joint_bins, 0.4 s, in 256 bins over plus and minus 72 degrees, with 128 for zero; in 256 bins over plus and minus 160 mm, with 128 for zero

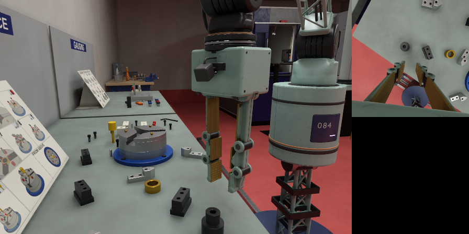R joints 48 47 101 0 33 13, 559 -593 91, 0 0 -100, -87 -49 0, 43. Torso joints 219. Camera 977 -755 307, -96 15 -22, 15 99 -1

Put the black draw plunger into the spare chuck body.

127 130 122 128 132 129 62 128
